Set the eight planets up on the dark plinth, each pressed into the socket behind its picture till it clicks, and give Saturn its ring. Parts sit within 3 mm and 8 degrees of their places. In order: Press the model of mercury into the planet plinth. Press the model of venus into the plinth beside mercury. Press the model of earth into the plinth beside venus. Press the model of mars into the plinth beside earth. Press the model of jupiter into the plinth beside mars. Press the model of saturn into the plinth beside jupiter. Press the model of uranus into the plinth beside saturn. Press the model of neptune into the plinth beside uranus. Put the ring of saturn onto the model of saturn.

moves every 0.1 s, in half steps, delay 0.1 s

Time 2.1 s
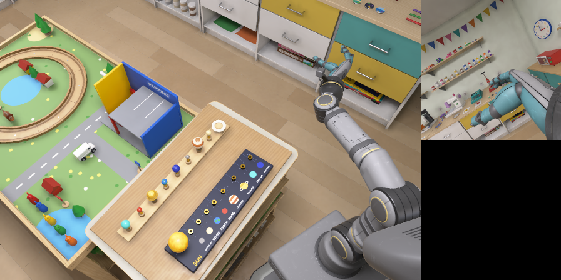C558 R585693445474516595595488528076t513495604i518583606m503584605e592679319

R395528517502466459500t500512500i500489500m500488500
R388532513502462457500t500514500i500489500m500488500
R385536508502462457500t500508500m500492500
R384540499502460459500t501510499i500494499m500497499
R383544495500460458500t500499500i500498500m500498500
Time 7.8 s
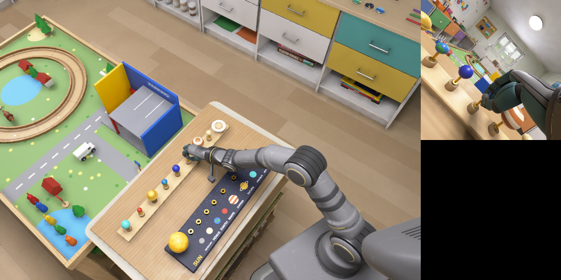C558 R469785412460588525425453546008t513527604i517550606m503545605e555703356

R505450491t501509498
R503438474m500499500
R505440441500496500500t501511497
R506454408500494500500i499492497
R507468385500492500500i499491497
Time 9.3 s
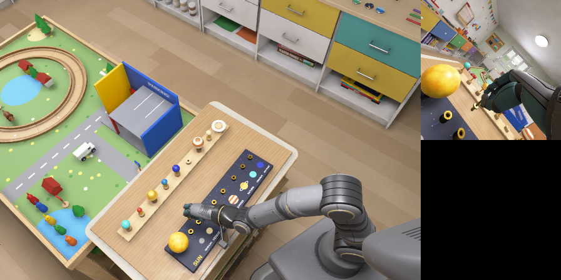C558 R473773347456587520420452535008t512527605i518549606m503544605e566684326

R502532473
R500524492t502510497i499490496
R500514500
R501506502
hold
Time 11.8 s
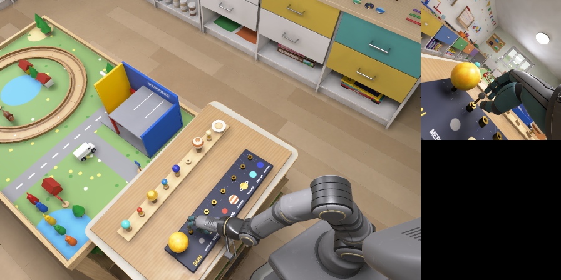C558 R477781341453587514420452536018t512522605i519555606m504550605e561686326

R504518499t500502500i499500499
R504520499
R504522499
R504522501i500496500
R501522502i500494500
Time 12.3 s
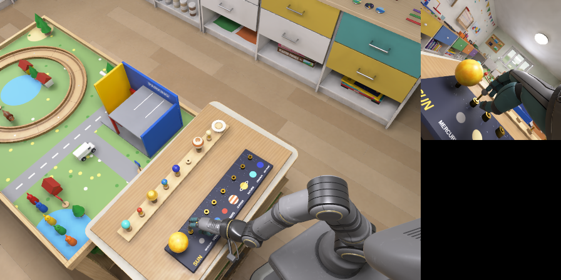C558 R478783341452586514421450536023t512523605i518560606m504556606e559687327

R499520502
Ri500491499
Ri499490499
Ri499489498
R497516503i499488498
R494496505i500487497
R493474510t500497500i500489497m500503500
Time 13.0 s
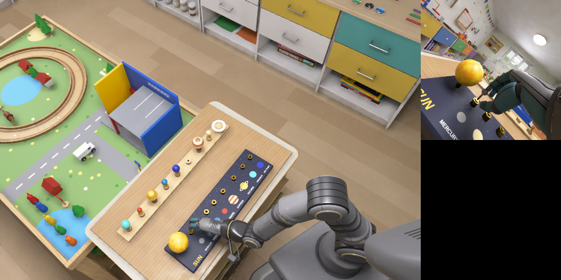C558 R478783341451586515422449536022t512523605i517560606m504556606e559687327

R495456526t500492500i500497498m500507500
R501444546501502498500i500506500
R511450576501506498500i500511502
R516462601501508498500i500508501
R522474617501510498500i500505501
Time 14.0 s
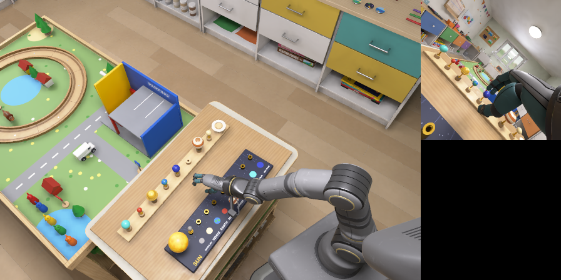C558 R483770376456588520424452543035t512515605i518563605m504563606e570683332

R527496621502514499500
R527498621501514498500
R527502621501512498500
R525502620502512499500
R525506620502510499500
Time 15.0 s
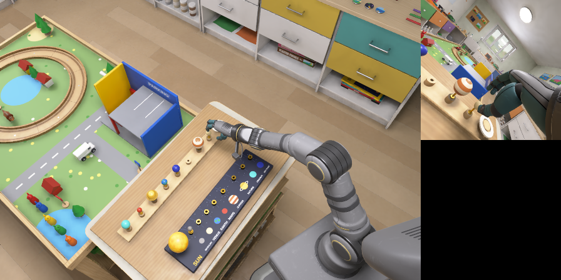C558 R494772430462588529431453555035t512515605i518563605m504563606e566694354

R495518517
R496512507
hold
hold
hold
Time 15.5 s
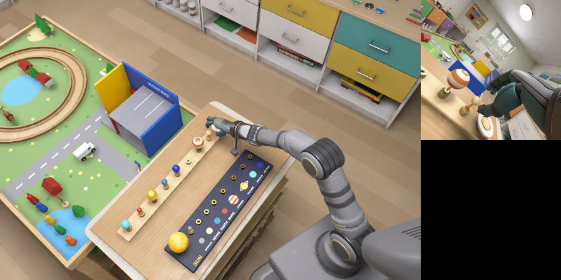C558 R493776435463588529431453555035t512515605i518563605m504563606e565698358

R493514504
R485528508502502501500t501503500i500498500m500498500
R480540513t501505499i500497499m500498499
R481538513t500503500i500498500m500497500
R486530511t500505500i500496500m500495500
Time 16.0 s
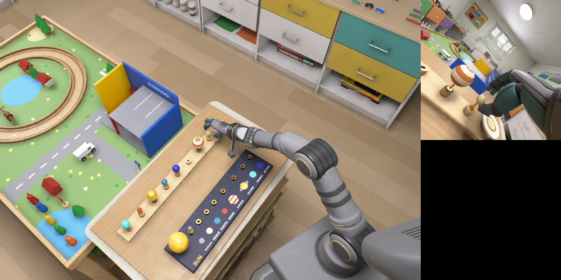C558 R490782436463588530432452555030t513518604i518561605m504561605e562702360

R491520508m500495500
Rt500504500i500496500m500495500
Rt500504500i500496500m500495500
Rt500504500i500496500m500495500
Rt500504500i500495500m500494500
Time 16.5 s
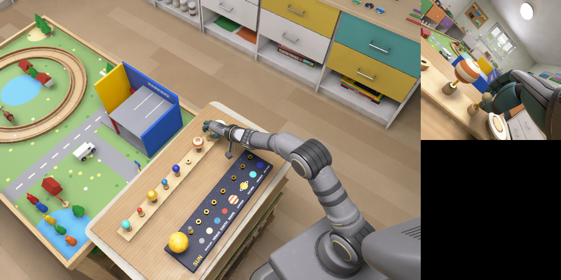C558 R489785437463588530432452555019t513523605i518555605m504554606e559705362

R502500501t500499500i500495500m500500499
Rt500504499i500499500m500498499
Rt500509498i500497499m500497499
Rt501512497i500496498m500496499
Rt500509497
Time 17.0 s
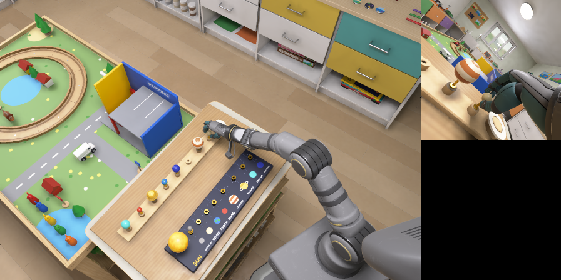C558 R489785437463588530432452555017t513524605i518554606m504553606e559705362

R500498500t500508498
R501486502
R503470503500498500500
R506450495
R508436481500496500500
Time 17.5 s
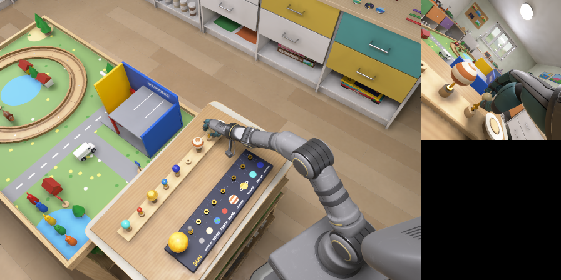C558 R489782438463588530432452555016t513524604i518553605m503553606e560704362

R507438448500494500500
R507450419500490500500
R504468393500488500500
R501480384498486499500t501509498m500496498
R496490380498484499500t501510497i499495498m500495498
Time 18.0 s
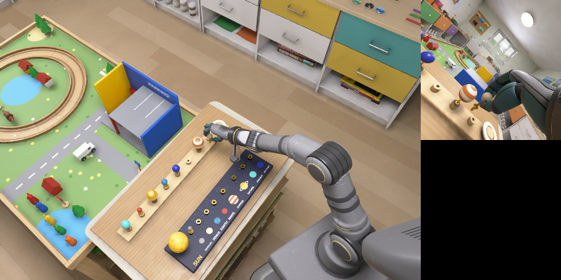C558 R490771424461588528429452551016t513524604i518553605m503553606e566693352

R492494379498482499500t501511497i499494498
R488498378500482500500
R486498379500482500500
R483500380500482500500
R482502382498482499500t500510497i500495499
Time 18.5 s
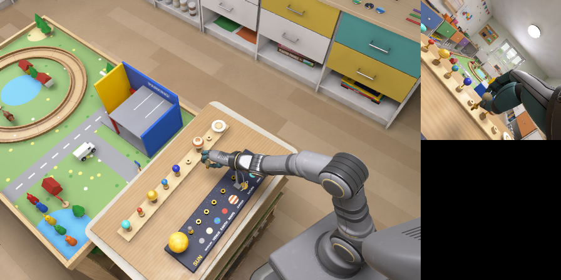C558 R488769393457588522422452540016t513525604i517553605m503553605e570685339

R481504382498482499500t500509498
R479506381498484499500t500508498i500496499m500496499
R478510383500484500500
R479512387500486500500t500510497i500495498m501496498
R481518401500490500500t500508498i500496499
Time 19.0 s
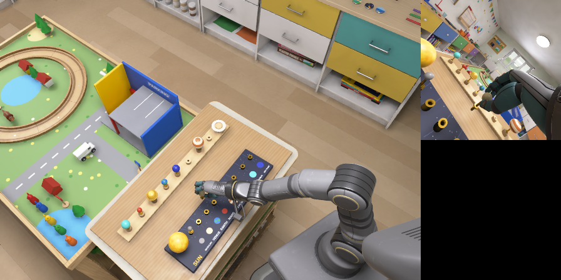C558 R483771364455588516417452529016t513525604i518553605m503553606e572682331

R484524418498492499500t500510497i500495499
R490528449t500508498i499496499
R496530478m500496499
R500524494500498500500
R502516501i500496499
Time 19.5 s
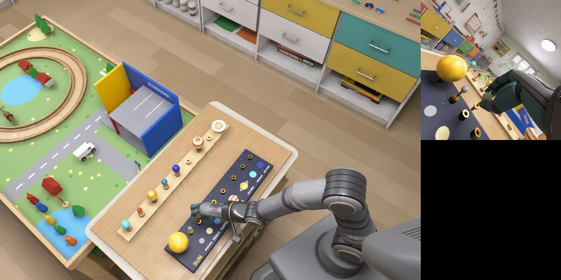C558 R480777350454588514416452526016t513525604i517554605m504553606e568683329

hold
hold
hold
R498504501502500499500
R496510499507500498500
R496514499
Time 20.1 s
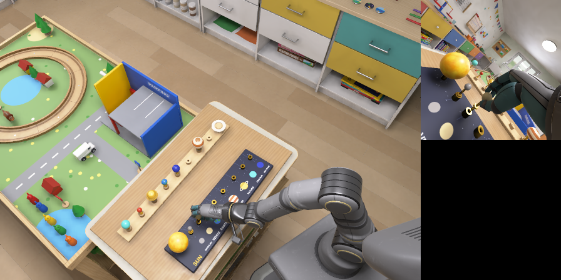C558 R480779350455588515416453525016t513525604i518554605m504553606e566684330

R498516499
R499516502
R501514502t500506499i500497499m500497499
R501510502t500502500i500499500m500499500
Rt500499500i500501500m500501500
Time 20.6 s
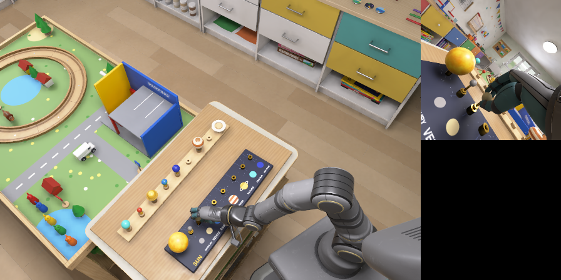C558 R480782350455588516415452524017t513524605i518554605m504553606e563686331

R506492500i500502500
R513484498501500498500t500498500i500502500m500502500
R523482494t500498500i500503500m500503500
R527490493t500497500i500503500m500504500
R520500495i500502500m500504500
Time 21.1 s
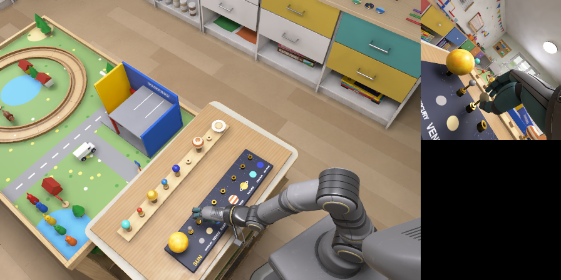C558 R482780349456588517415453523022t513522605i518557605m503556606e565685330

R511510497
R506516500m500501499
R504520499
R504524499m500498499
R504526501
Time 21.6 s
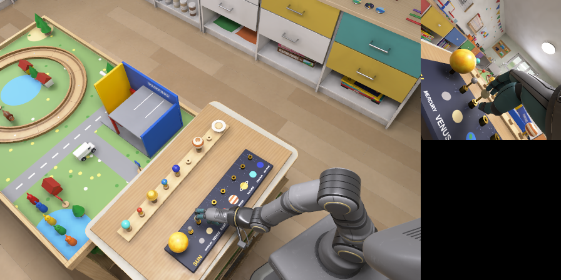C558 R484782349455587517416452523029t513520605i518561605m503562605e566685330

Ri500496500m501495500
hold
Ri500493500m501492500
Ri499492499m501491499
Ri499492499m500490499
R499518502i499491499
R498500501i499491498m501489498
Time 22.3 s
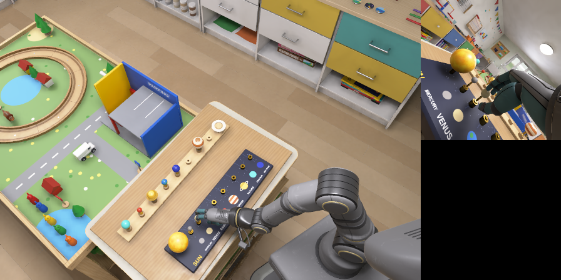C558 R485782348453586518416450523030t513520605i518562606m503563606e565685330

R490476505t500497500i500494499m501493499
R476450518497502495500t500495500i500498499m501496499
R463428535498504499500i500504500m500503500
R450436558498506501500i500506500m500507500
R443456581498508501500i500505500m500506500
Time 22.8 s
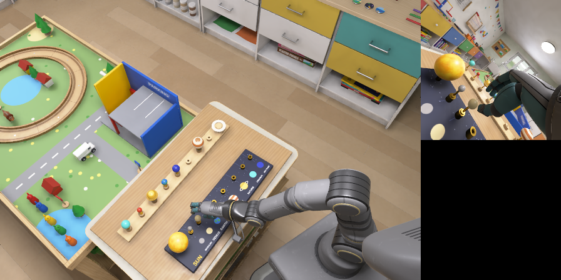C558 R480773352455588517416452525031t513515605i518559605m504558605e570683328

R439482595498508501500m500504500
R438498598498508501500i500502500
R433508593498508501500
R431512584497508503500
R435518571497506503500
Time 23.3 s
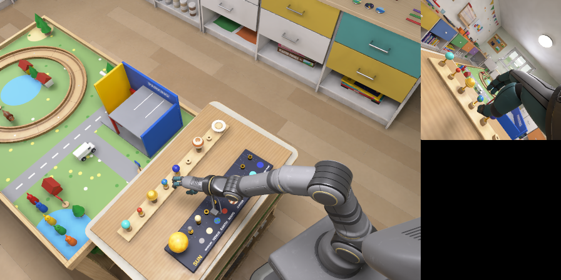C558 R465770373456588518418453531036t513515605i518563605m504563605e563687336

R444520555499506502500
R458522536
R473520519
R486516511499500502500
R494510507
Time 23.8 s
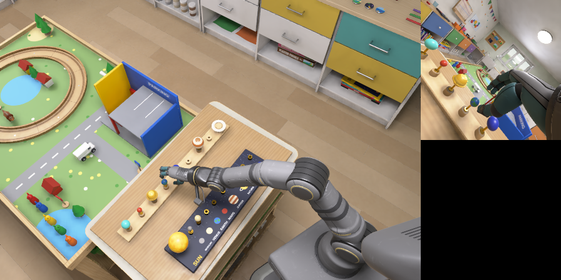C558 R454775383456588519419452534036t513515605i518564605m504563605e553696343

R498506501
R500502500
hold
hold
R495514503
R486530504t500503500i500498500m500498500e475522501
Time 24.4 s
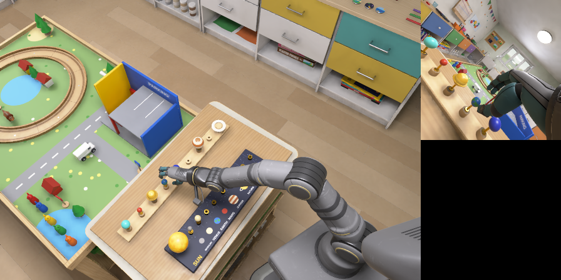C558 R453776384456588519419452534036t513515605i518564605m504563605e552698344

R481540509t500505499i500499500m500499500
R481540509t500509499i500496500m500498500
R485532508t500504500m500496500
R490520505t500503500i500496500m500495500
Rt500502500i500496500m500495500
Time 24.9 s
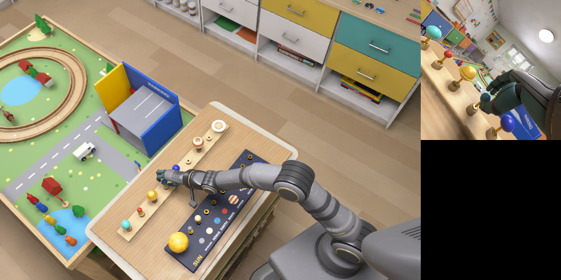C558 R449784385456588518419452534026t513522604i518560605m504560605e546704346

R499502502t500503500i500496500m500495500
Rt500503500i500496500m500495500
Rt500503500i500496500m500495500
Rt500499500i500501500m499500500
R502500501t500504499i500498499m500499499
Rt501509498i500495499m500498499
Rt501511497i500494498m500496498
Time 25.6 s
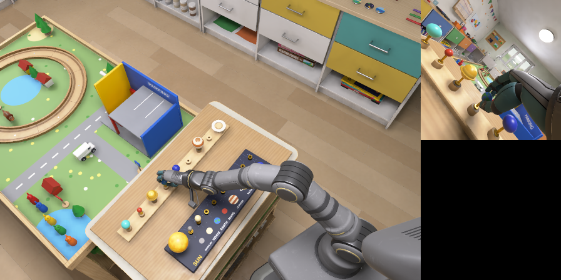C558 R449785385456588519419452534020t513523604i518556605m503555606e545705346

hold
R502496501t500506498i500495499m500496499
R503484503
R505468504
R511450497500498500500i499496499
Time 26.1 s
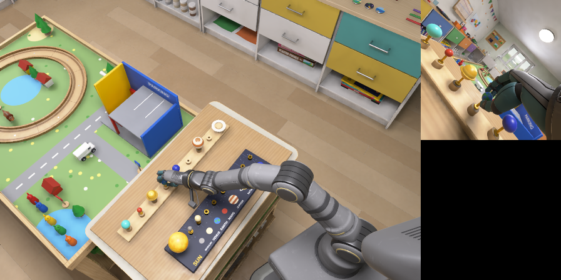C558 R449784385456588519419452534017t513524604i518555605m503554605e546704346

R522440488500496500500
R551446469500492500500
R577458452500486500500
R596474436500482500500t500508498
R604484430500478500500t500509498i500495499
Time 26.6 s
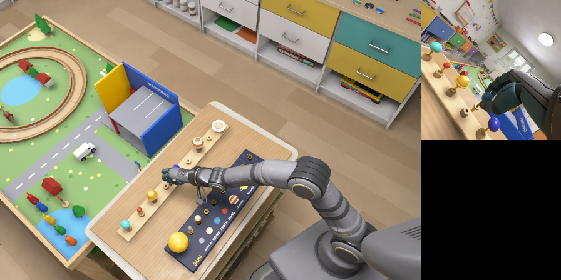C558 R457773380455588517418452530017t513524604i517554605m503554605e556694343

R606494429498478499500t500511498
R606500431498478499500t500511497i500494498
R594510436498482499500i500493498m501496498
R578520446498486499500m501495498
R550530465498492499500
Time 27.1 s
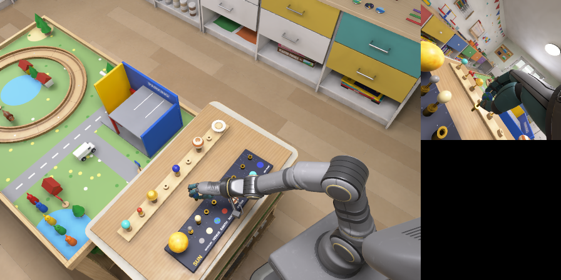C558 R481772364452587509414452516017t513525604i518554605m503554605e572684336

R526532483500494500500
R508526494t501509498i499495499m500496499
R502516499t501507498i499496499m500497499
hold
hold
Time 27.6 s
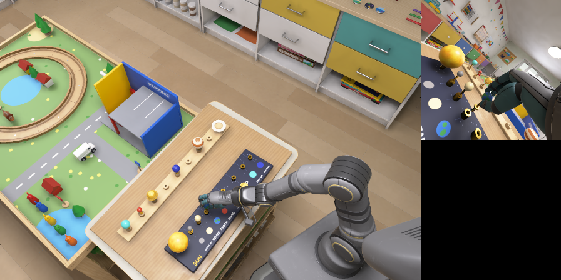C558 R487778359452588507413452513017t513525604i518554605m504554605e572684337

hold
R498500501496500499500
R498502501496500501500
R498506501496500501500
R499510502
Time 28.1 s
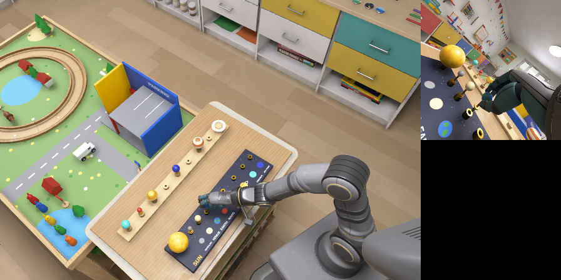C558 R487778359452588506413452513017t513524604i518554605m504554605e571684338

R499514502
R501514502
R502514501
R502514501t500506499i500497499
R500510500t500502500i500499500m500499500
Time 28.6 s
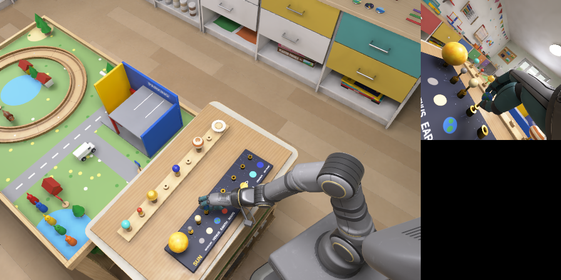C558 R487782359452588505413452514017t513524604i518554605m504554605e569686340

Rt500499500i500501500m500501500
R506494500t500499500m500502500
R515484500t500498500i500502500m500502500
R524482497t500498500i500503500m500503500
R526488495
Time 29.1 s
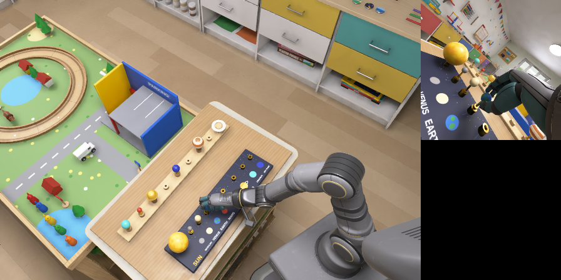C558 R488781359452588505413452514022t513522604i518556605m503556605e569686340

R520500497m500502500
R512510501t500499500i500501500
R506518502t500499500m500501500
R506522500
R504524499t500499500
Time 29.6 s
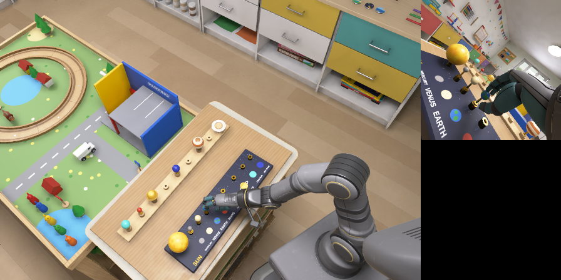C558 R492781358451587505414451514027t513521604i518559605m503562605e571685339

R502526501m500496500
R500524500m500493500
Ri500497500m500492500
Rm500490499
Ri500495499m500489499
Rm500488499
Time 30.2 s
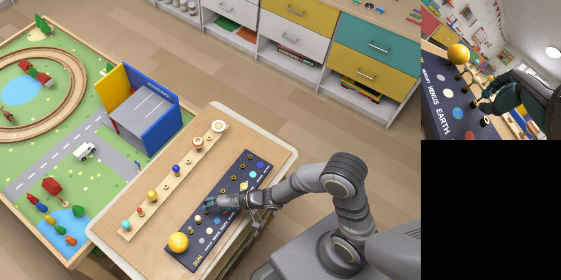C558 R492782358449586506415449513031t512520604i518562606m503565605e570685340

R498518501i500494499m500487499
R495500503m501486498
R489476503t500498500i500496500m501487499
R469454499497504495500i499499500
R447438497499506498500i500503500m500497499
R419446491501510498500i500504500m500506500
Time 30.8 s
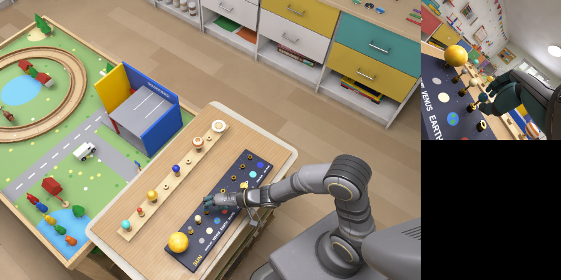C558 R490778358451587506414451514024t512519604i518557605m504553604e573684337

R400462487501512498500m499508501
R387478486501514498500
R385488487500514500500m500503501
R384498491502516501500
R383506495502516501500m500501500
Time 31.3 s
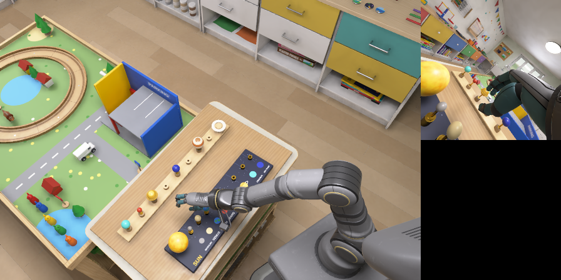C558 R467770355454588510415453522030t512518604i518561605m503560605e566686335

R385510502502514499500
R390514507502514501500
R404518514502510501500
R423522515502508501500
R449522516
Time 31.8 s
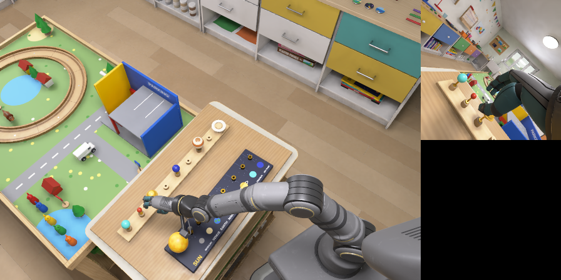C558 R443772355455588515417453531031t512518604i518561605m503561605e547697331

R469522514502504501500
R485518510
R492512506
hold
hold
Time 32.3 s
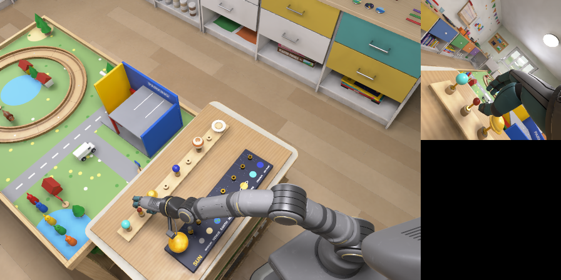C558 R433777358456588517418453533031t512518604i518561605m503561605e540704330

R501500502
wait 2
R494512505
R490526507499500502500t500502500i500498500m500498500
R483538509t501503500m500499500
R483536509t501507499i500496499m500497499
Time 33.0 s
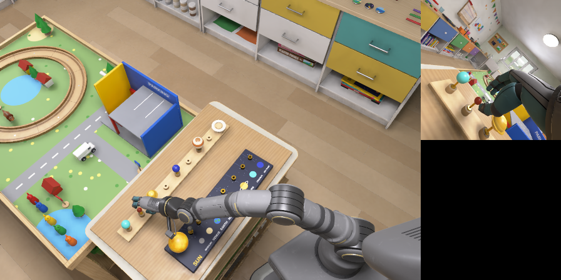C558 R432779358456588518418453533031t512518604i518561605m503561605e538706331

R486528506t500504500i500496500m500495500
R493518504t500503500i500496500
Rt500502501m500496501
Rt500503500i500496500m500495500
Rt500504500i500496500m500494500
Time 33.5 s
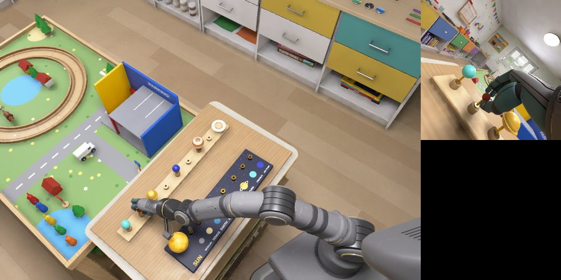C558 R429786360456588517419452533019t513524604i518555605m503555605e535712333

Rt500505500m500494500
Rt500499500i500501500m500494500
Rt500502499i500499500m500499499
Rt500507498i500496499m500499498
Rt500510497i500494498m500499498
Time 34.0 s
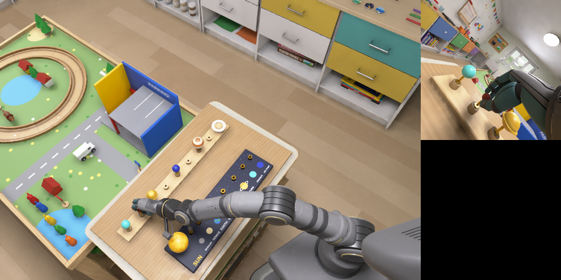C558 R429786360455588517419452533014t513525605i518554605m503549606e535712333

Rt500507498i500496499
R499496502t501508498i499495499m500497499
R501486502
R503472503502498499500
R512452503i500494498
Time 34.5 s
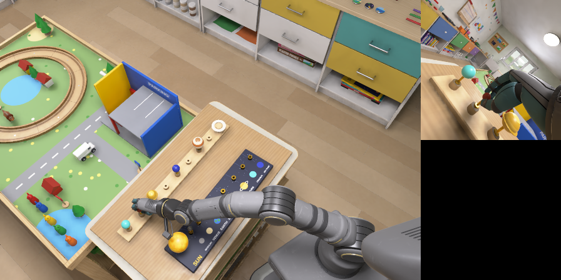C558 R428785360455588517419452533012t513527604i518553605m503550605e535712333

R524438505500498500500
R555442510500496500500t500508498
R586452513500494500500t500509497
R608466517500492500500t500510497m501497499
R618476516498492499500t501511497i499493498
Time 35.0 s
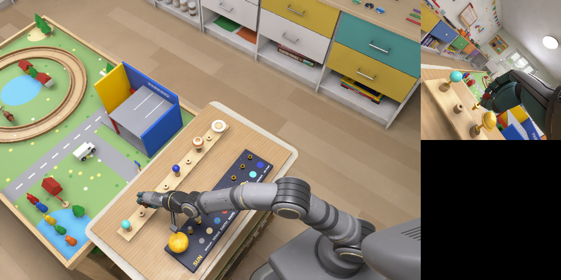C558 R437774361455588517418452530011t513527604i518552605m503549605e544700334

R623486515498490499500
R623492515500490500500
R625498516500488500500
R625502516500488500500
R623508515498490499500
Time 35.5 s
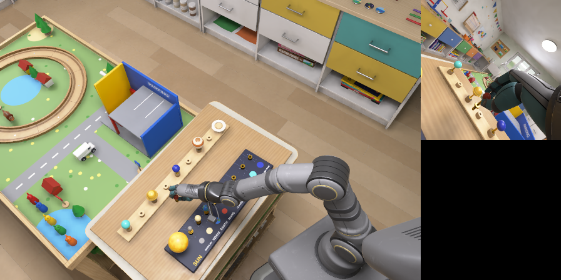C558 R465770365454587514416452524011t513528604i517553605m504550605e565688340

R618512516499492498500
R602520513499492498500
R585528510
R552532507498496499500
R526532503
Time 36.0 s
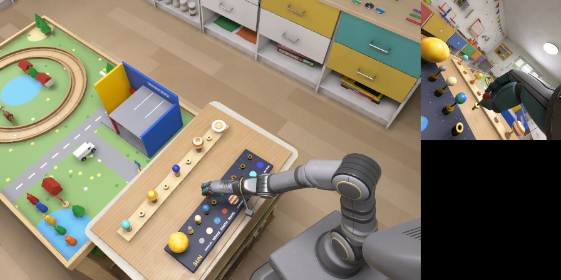C558 R489773367453588511414452518011t513528604i517553605m504550605e577683337

R510526503
R503516503
hold
hold
hold
